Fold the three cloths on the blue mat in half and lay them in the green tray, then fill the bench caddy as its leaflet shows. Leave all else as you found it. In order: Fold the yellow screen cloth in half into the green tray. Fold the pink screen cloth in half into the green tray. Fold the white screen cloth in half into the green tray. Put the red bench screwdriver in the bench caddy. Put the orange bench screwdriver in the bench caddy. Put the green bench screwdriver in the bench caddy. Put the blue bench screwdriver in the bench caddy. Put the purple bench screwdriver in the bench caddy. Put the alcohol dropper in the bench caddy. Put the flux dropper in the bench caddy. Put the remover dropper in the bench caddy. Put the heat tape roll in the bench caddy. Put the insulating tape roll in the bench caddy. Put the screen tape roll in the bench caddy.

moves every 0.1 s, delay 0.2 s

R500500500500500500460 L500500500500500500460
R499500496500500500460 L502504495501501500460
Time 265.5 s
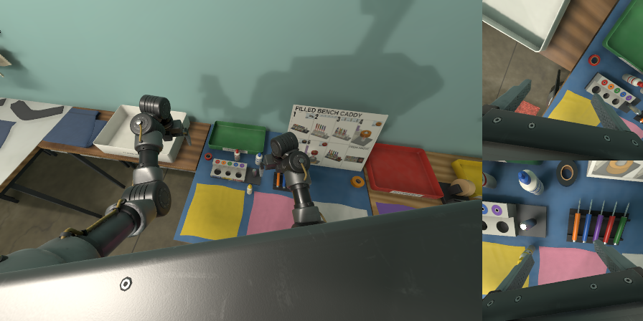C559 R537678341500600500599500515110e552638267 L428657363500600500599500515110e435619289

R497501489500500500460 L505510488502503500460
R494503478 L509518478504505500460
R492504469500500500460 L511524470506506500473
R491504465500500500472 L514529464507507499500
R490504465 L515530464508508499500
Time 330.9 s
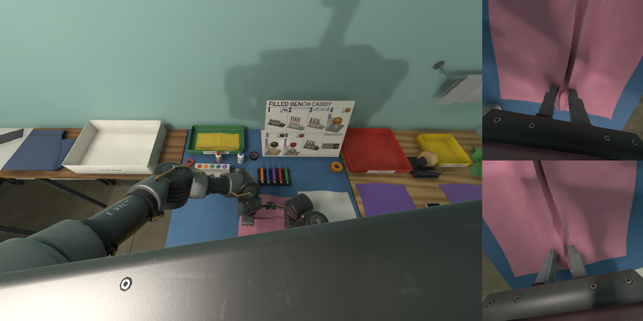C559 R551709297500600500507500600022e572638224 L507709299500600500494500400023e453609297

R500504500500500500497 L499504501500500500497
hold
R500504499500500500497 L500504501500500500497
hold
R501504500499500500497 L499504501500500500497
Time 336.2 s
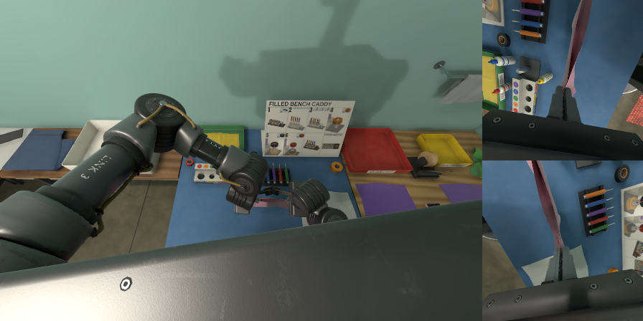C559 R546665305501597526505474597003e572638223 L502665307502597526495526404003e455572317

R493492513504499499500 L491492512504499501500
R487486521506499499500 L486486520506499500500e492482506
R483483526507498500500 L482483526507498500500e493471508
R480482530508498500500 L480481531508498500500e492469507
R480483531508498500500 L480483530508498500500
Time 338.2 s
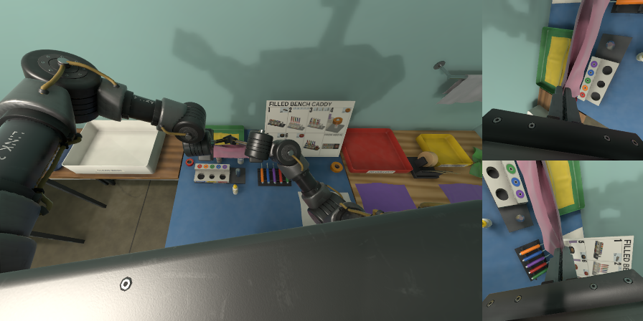C559 R512648358501582557500443582003e567633287 L468647359500582557499557418003e417552321

R486499536503500501500 L485499536503500500500
R486499536503500501500 L486499536503500500500
R486499537503500500500 L487499537503500500500
R486499537503500500500 L487500537503501500500
R487500537503499500500 L487500537503501500500
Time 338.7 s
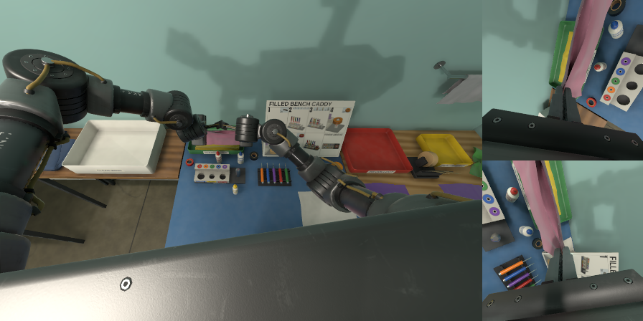C559 R503647378501578562501438578003e565619309 L459647379500578562499562422003e412552320

R487500537503499500500 L486501536503500500500
R487499537503500501500 L487500536503500499500
R487499537503500501500 L487500536503500500500
R486499536503500500500 L487499537503500500500
R487499537503500500500 L487500536503500500500e509518500
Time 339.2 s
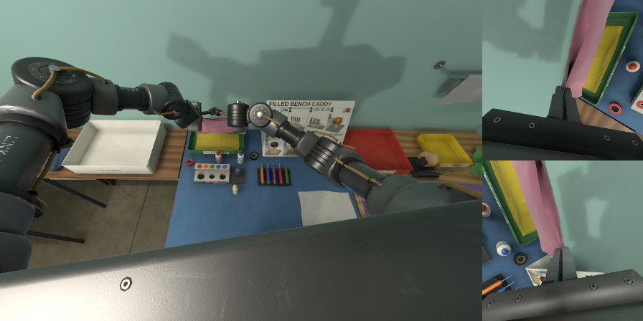C559 R496647397501575566501434575003e560605322 L452646397500575566499566425003e413556320

R486499537503500500500 L486500537503500500500
R486500537503500500500 L486501536503500500500
R487500535 L488500535503500500500
R490499529502500500500 L490500528503500500500
R493498521502499500500 L493500521
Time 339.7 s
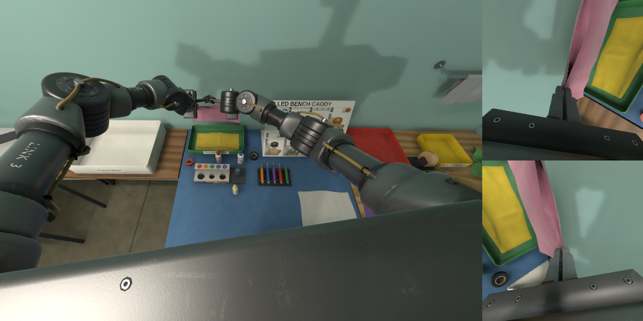C559 R490647414501573569501431573003e548595328 L446646414500573569499569427003e418563320

R496499511502499500500 L496500511
hold
L500499500
hold
hold
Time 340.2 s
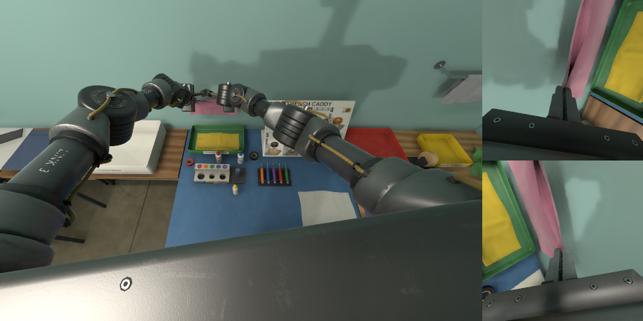C559 R487647423500571571501429571003e536587329 L442646423500571570499570429003e427569320

hold
hold
hold
hold
hold
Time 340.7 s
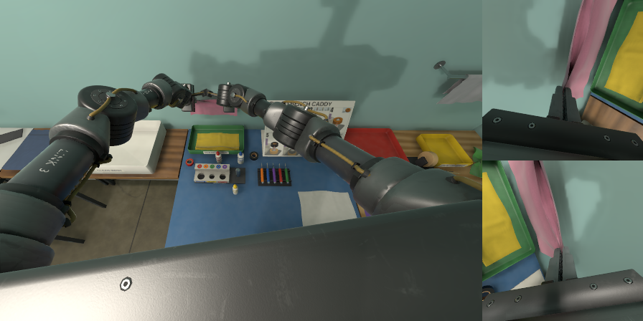C559 R487647423500571571500429571003e536587329 L442646423500571570499570429003e427569320

hold
hold
hold
hold
hold
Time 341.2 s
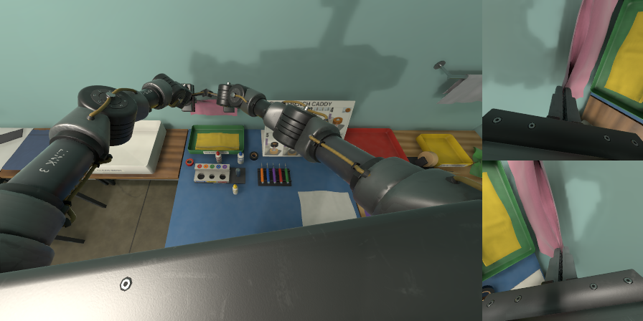C559 R487647423500571571500429571003e536587329 L442646423500571570499570429003e427569320

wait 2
R500501500 L500501500
R500506500e499505500 L500506500e501506500
R501513500e500512500 L500513500e500513500
R501520500e499519500 L500521500e501520500
R500525500e496521499 L500526501e503525499
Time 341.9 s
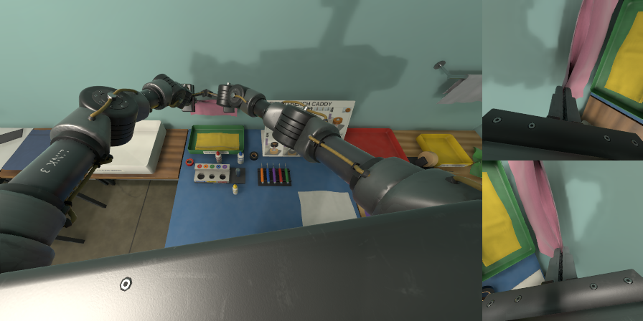C559 R487647423500571571500429571003e536588329 L442647423500571571499571429003e428570320

R500526500e496522499 L500526500e503526499
R500523500e498521499 L500523500e501523500
R500520500e500521500 L499520500e499521500
R500520499e500522500 L500520499e499521500
R501519500e500521500 L500519500e499519500
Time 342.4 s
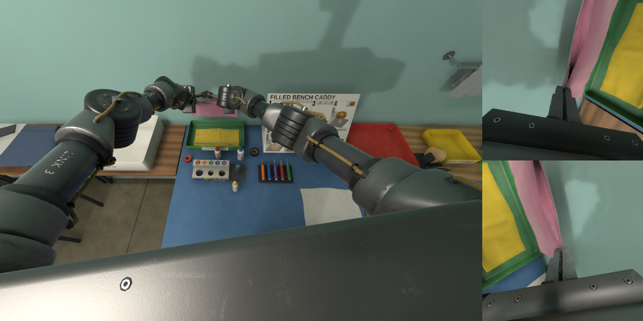C559 R487649423501571571501429571003e535587328 L442649423500571570499570429003e429571319

R501520500e500520500 L500520500e500520500
R501520500e500520500 L500520500e500520500
R500518500e500520500 L499519500e499518500
R500519500e500520500 L499519500e499519501
R500519500e500520501 L500518500e499519500
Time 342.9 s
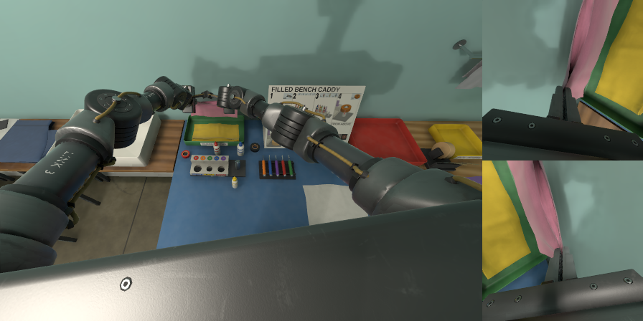C559 R487649423501571571500429571003e535587328 L442649423500571570499570429003e429571319

R500520499e500521500 L500520500e499521500
R500517500e502521501 L500518500e498518501
R501512500e504518502 L500512500e495512502
hold
hold
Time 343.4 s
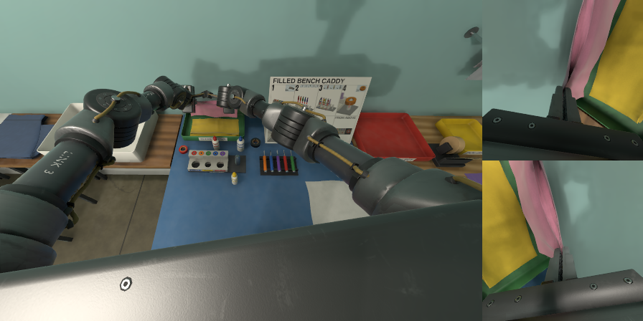C559 R487648423501571571500429571003e536588328 L442648423500571571499571429003e428570320

L500499499
hold
hold
hold
hold
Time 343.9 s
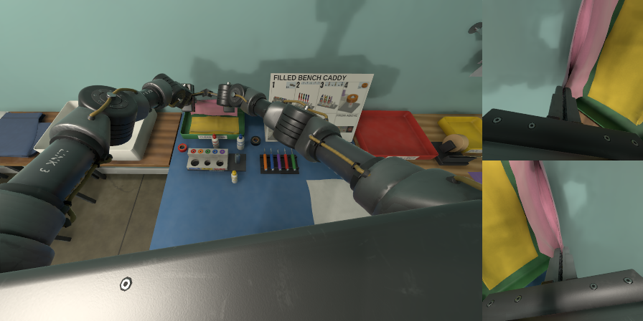C559 R487647423500571571500429571003e536587329 L442646423500571571499571429003e427569320

Le497505499
Le495509497
Le494511496
Le495511496
Le495511496
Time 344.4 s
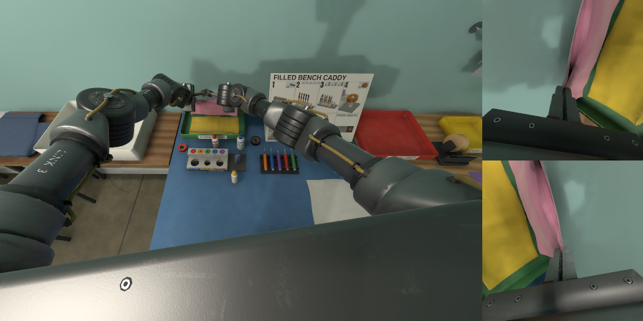C559 R487647423500571571500429571003e536587329 L442646423500571570499570429003e426571319

Le495511496
Le496512496
Le496512495
Le497513495
Le497513495
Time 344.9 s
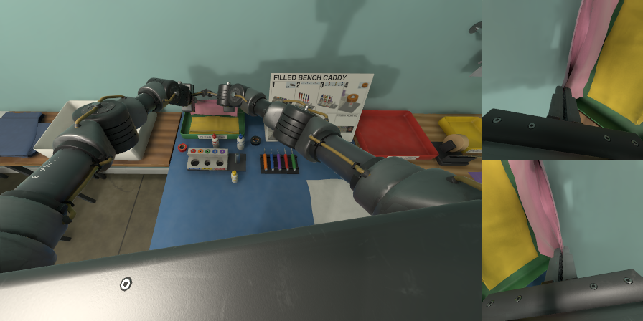C559 R487647423500571571500429571003e536587329 L442646423500571570499570429003e424576317

Le498514494
Le499515494
Le500515493
Le502515493
Le503515493
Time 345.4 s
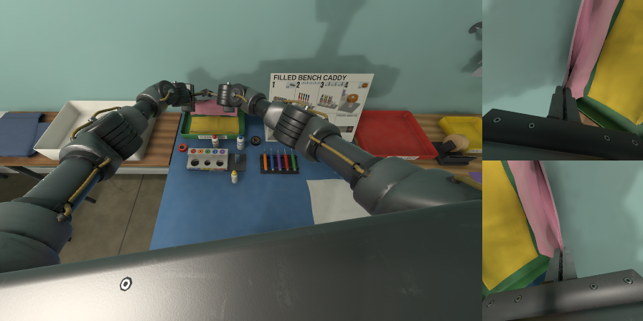C559 R487647423500571571500429571003e536587329 L442646423500571570499570429003e423583315

Le504515493
Le506516493
L500499501e509514493
Le511513493
Le511513493
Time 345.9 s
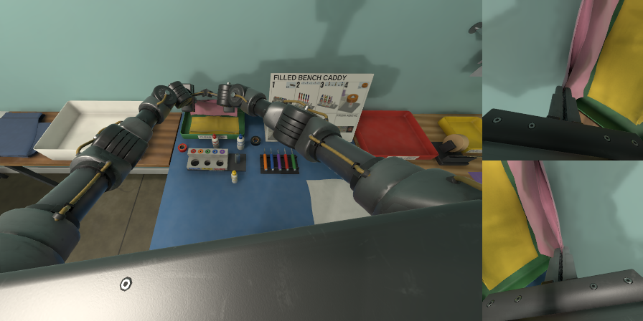C559 R487647423500571571500429571003e536587329 L442647423501571570499570429003e426592311

Le513512493
Le514510494
L500500499e514508495
R500501497499501500500 L500502497e508508496
R500503494497501500500 L500502495498500500500e504505497
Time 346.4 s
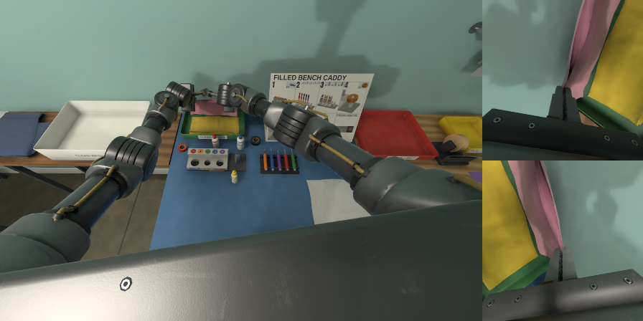C559 R487647423500571571500429571003e536587329 L442646423501571570499570429003e431596309

R500505490495500500500 L500506491495500500500
R500507488494500500500 L501507489494500500500
R501509487493500500500 L501509487493500501500
R501509487492500500500 L501508487493500501500
R500509487492500500500 L501509487492500500500
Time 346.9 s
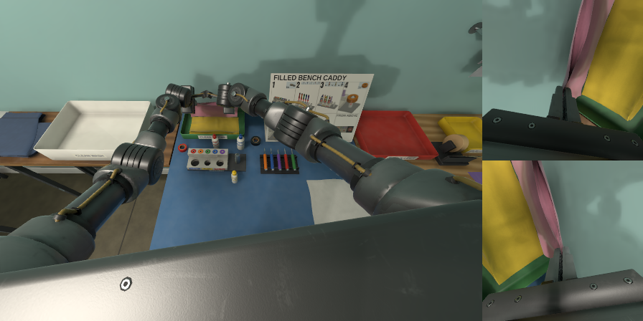C559 R487649420501575566501434575003e537588329 L443649420501575566499566425003e434599307

R500510487493500500500 L500510488492500500500
R500510488493500500500 L500510488493500500500
R500510488492500500500 L501510488493500500500
R500509488492500500500 L501511488492500500500
R500510488492501500500 L500510488492500500500
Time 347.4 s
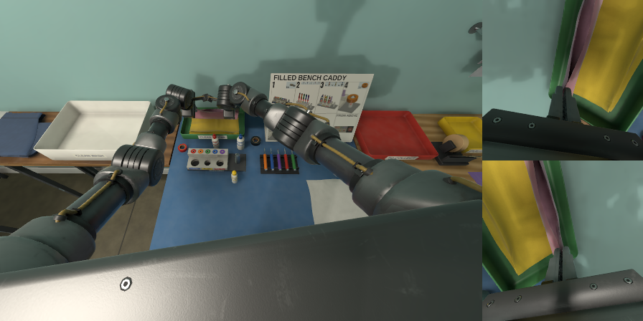C559 R487654413501584555501445584003e535588328 L443654413501584555499555417003e434600306

R501511488492501500500 L500510488492500500500
R500510488492500500500 L500510488492500500500
R500510488492500500500 L500511488492500500500
R500510488492500500500 L500511488492500500500
R500511488492500500500 L500510488492500501500
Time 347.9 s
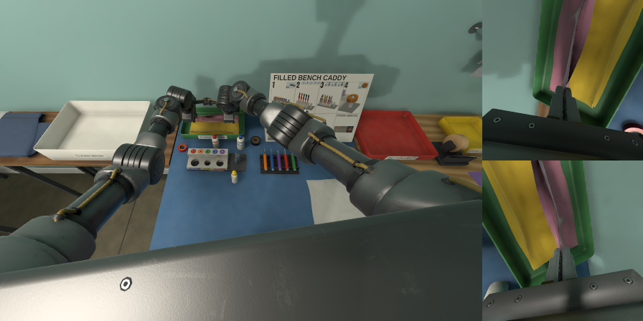C559 R487659407501590543501457590003e531586327 L443660407501590543499543410003e435598307

R500510488492500500500 L500510488492500501500
R500510488493500500500e491495498 L500511488492500500500
R500510488493500500500e494500497 L500510488493500500500
R500511488493500500500 L500509489493500500500
R500510489494500500500 L500510488493500500500
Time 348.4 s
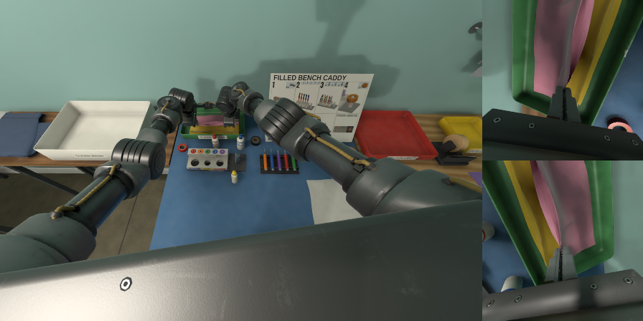C559 R487664401501595531501469595003e526583327 L443665402500595531499531405003e436596309

R500508491495500500500 L499508491495500500500
R500506493496500500500 L500506493496500500500
R500503495 L500503496
hold
hold
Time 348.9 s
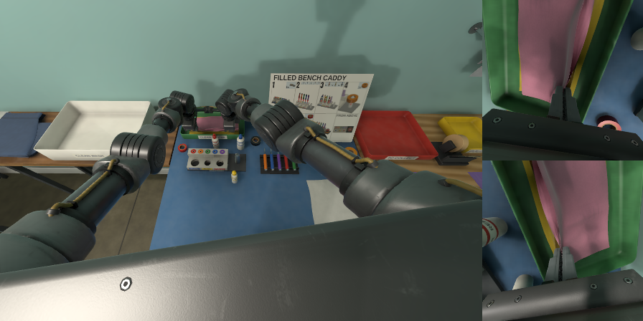C559 R487669396501598521501479598003e524583325 L443669397500598522499522402003e436592311

hold
hold
R500500500500500500525e504506499 L500500499500500500525
R500500499e506509499
Re505507499
hold
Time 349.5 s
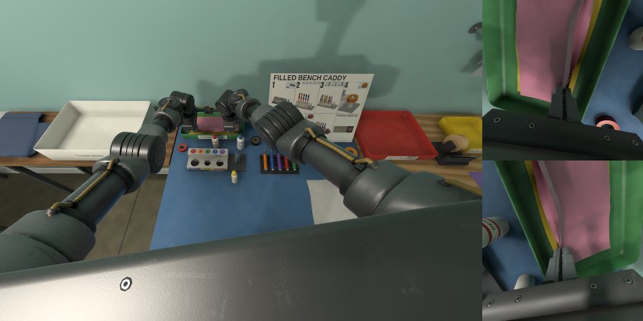C559 R487669396501598521501479598003e524583325 L443669396501598521499521402007e436592311

hold
hold
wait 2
R500496499e505506499 L501497499
R500493498e511512498 L500493497
R501490495 L500489495
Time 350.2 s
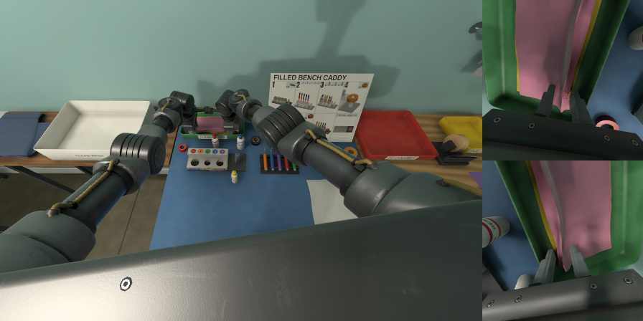C559 R487669395501598521501479598028e525585325 L443669396500598521499521402028e436593311

R501487493 L500487494
R500485493501500500500 L500485493501500500500
R500485493 L499485492502500500500
R500486494502500500500 L499485493502500500500
R500484495502500500500 L500485495502500500500
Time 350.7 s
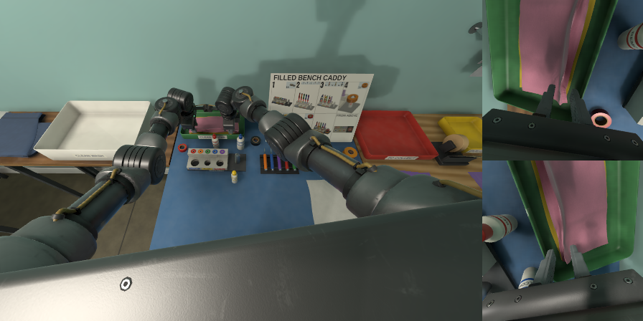C559 R487664393501598522501478598028e532593324 L443664394500598521499521402028e435601306

R500485495503500500500 L501485497503500500500
R500484497503500500500 L501485497503500500500
R500488497502500500500 L500487497503500500500
R500490498501500500500 L500491497
R500495499501500500500 L500495499
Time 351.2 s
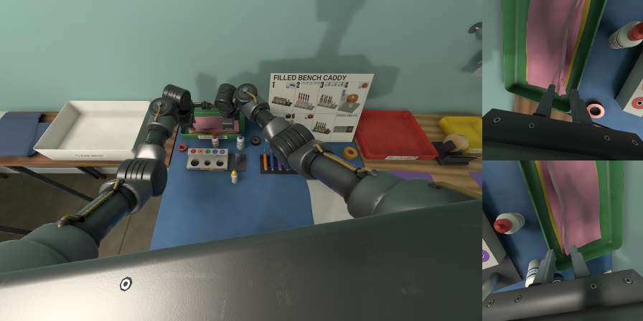C559 R487656391501597526501474596028e535599321 L443656391500597526499526403028e434607301

hold
hold
L500500500
hold
R500498499 L500498500
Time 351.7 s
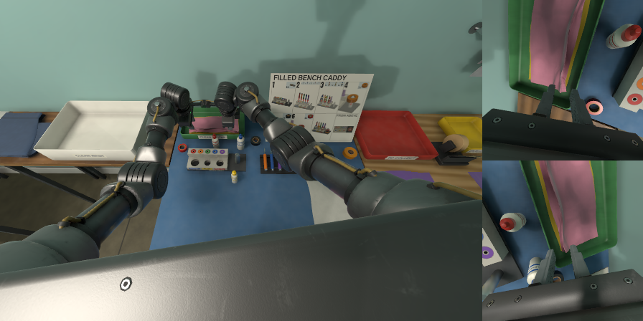C559 R487654390501596528502472596028e536600321 L443654391500596527499527404028e434609300

R500493500e500494500 L500494500e501495499
R500487500e500486500 L500486500e501488499
R500479500e500479500 L500479499e501481499
R500474499e499478500 L500474499e500478500
R500473499e499478500 L500474499e500478500
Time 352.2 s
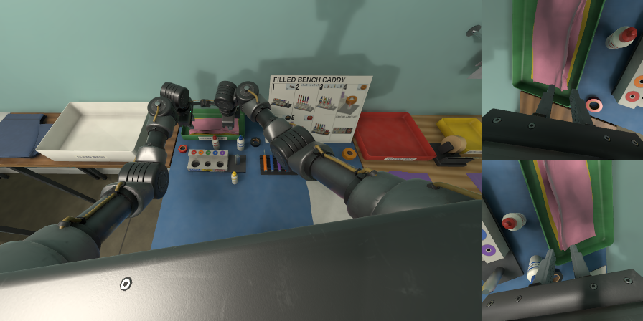C559 R487653390501596528502472596028e536601320 L443653391500596527499527404028e435610299

R500477499e500479500 L500477500e500479500
R500479500e500479500 L500479500e500479500
R500479500e500479500 L500479500e500479500
R500479500e500479500 L500478500e500479500
R500480500e500479500 L500480500e500479500
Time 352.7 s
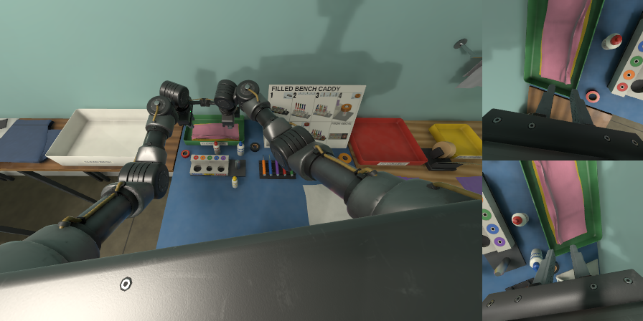C559 R487652390501596528501472596028e535601321 L443652391500596527499527404028e435610300

R500479500e500479500 L500479500e500479500
R500479500e500479500 L500480500e499479499
R500479500e500479500 L500478500e500479499
R500480499e500479500 L500479500e500479499
R500480499e500479500 L500480500e499479499
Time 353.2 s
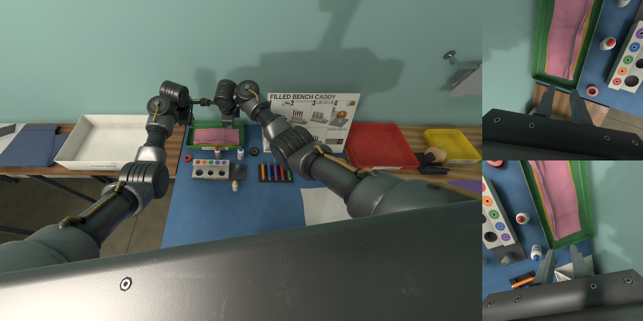C559 R487652390501596528502472596028e535601321 L443652391500596527499527404028e435610300

R500484500e501479500 L500485499e498480499
R500490500e501484500 L500490500e498485499
hold
hold
hold
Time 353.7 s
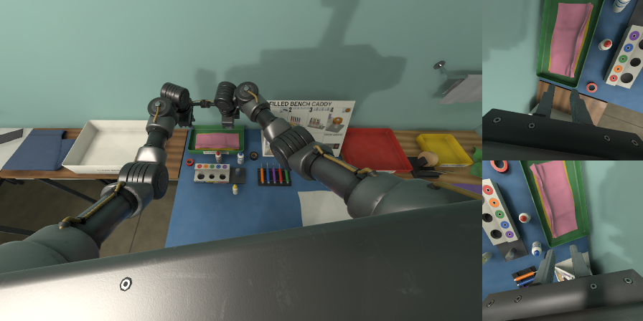C559 R487654390501596528502472596028e536600321 L443654391500596528499528404028e435609300

hold
R500499500
hold
Le496497502
Le492495504
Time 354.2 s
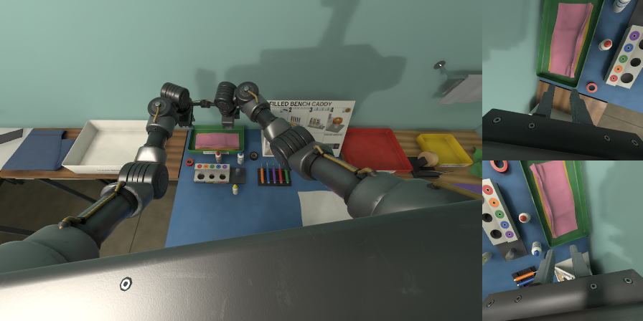C559 R487654390501596528501472596028e536600321 L443654391500596527499527404028e435609300

Le489492506
Le489490507
Le488488509
Le487486510
Le487485510
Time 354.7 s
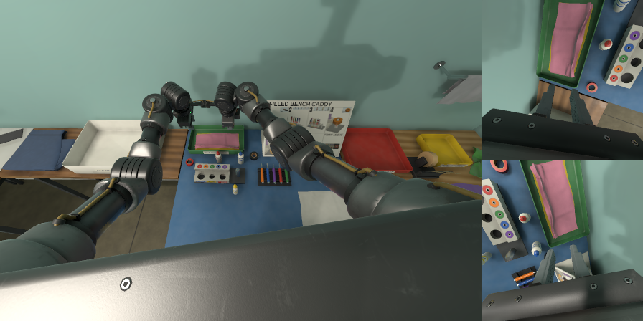C559 R487654390501596528501472596028e536600321 L443654391500596528499528404028e431606302

Le487483510
Le488482511
Le488480511
Le489479511
Le490479510
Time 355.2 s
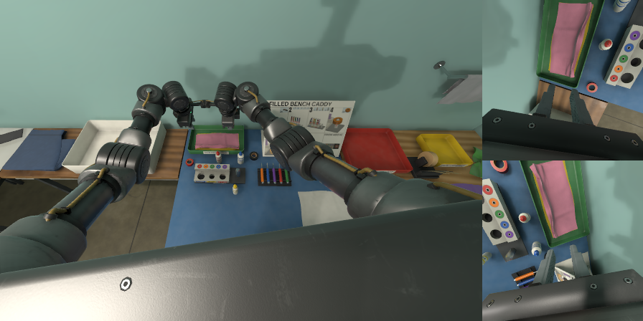C559 R487654390501596528501472596028e536600321 L443654391500596528499528404028e424596308

Le492480510
Le493480509
Le495480509
Le496481508
Le497482507
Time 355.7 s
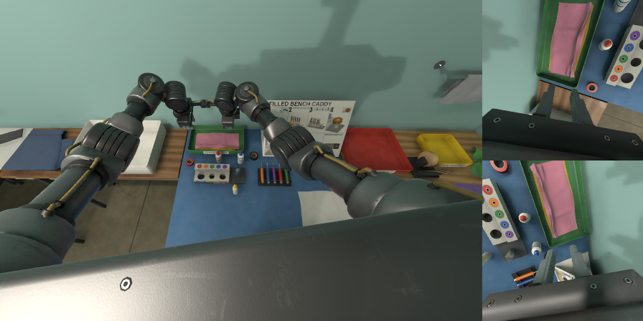C559 R487654390501596528501472596028e536600321 L443654391500596528499528404028e420586313

Le498481507
Le498482506
Le500484506
Le500485505
Le500484505
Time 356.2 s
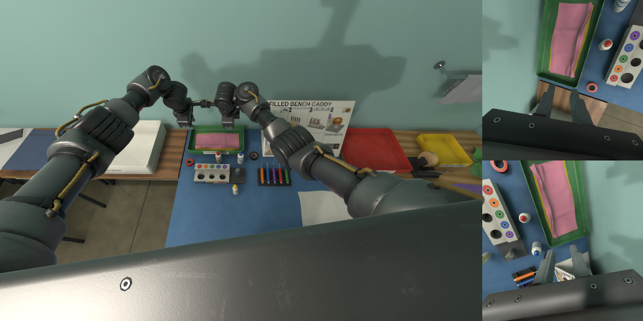C559 R487654390501596528501472596028e536600321 L443654391500596528499528404028e419577316

Le499484504
Le500484504
R502500498500499500516 L502500497500499500516e498486503
R506502495499497500500 L508502491499497500500
R512505492498494500500 L515505482498494499500
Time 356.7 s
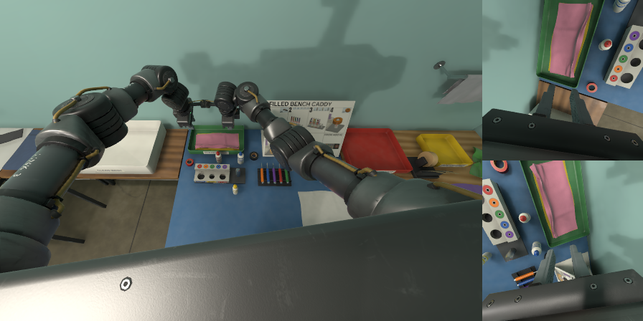C559 R487654390501596528501472596028e536600321 L443654391500596528499528404028e419571318

R518507488497491499500 L524508473497490499500
R522509485497488499500 L529509468497488499500
R523510484497487499500 L533509466497488499500
R524509484497488499500 L532509466497488499500
R523509484497488498500 L532510466497487498500
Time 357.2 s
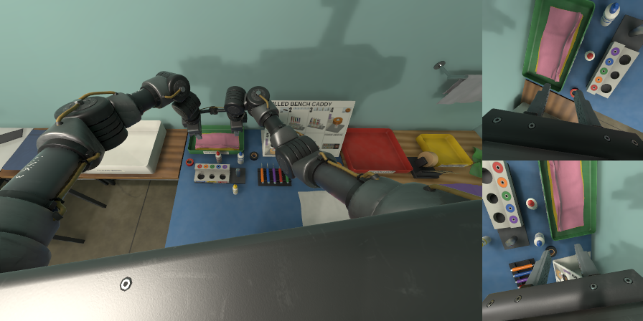C559 R496657384498597523485477596044e541608316 L455657378497597524516524404044e419575317

R523510484497488498500e502516484 L530510466496487498500e514510499
R523510485497487498500e499517482 L530510466496487498500e517509499
R524511484496487499500e496517480 L531510466496487499500
R524511484496488499500e496516480 L532512465497487499500
R523513483497488499500e497516479 L531512467497488499500
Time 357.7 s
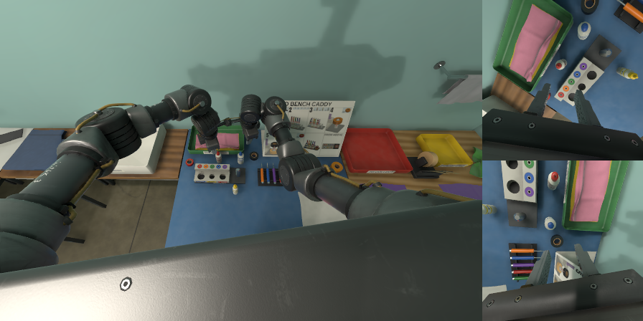C559 R507662377496598518465481592044e543615310 L469662362496598518536518408044e424579316

R524514483497488498500e499515480 L530514467497488499500
R523515483497487498500e501515480 L530515467496488499500e523510496
R523516484497487498500e503513481 L530517467496488498500e524502499
R524517484497488498500e506513483 L530517469497488498500e524496501
R525518484497488499500e507512484 L530517468497488499500e526495500
